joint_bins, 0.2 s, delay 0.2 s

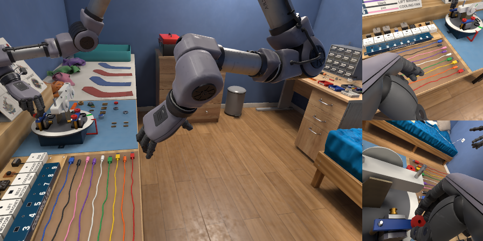R joints 17 22 65 52 -108 -124, 381 -371 150, -2 3 -100, -48 87 3, 16, tips 15 26 125, 21 59 126, 5 56 125, -12 43 55, -28 40 51. L joints -35 26 138 51 -86 0, 180 211 268, -53 -26 -81, -77 55 32, 96, tips 15 12 123, 26 -105 124, 5 -106 125, -16 -106 122, -40 -102 103. Torso joints 772. Base. Camera 493 598 568, -60 -65 -46, -75 66 5

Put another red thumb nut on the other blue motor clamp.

129 127 126 126 129 126 2 128 128 128 128 128 128 128 128 128 128 128 128 128 128 128 128 128 128 128 128 128 255 128 128 128 128 128 128 128 128 128 128 128 128 128 128 128 128 128 128 128
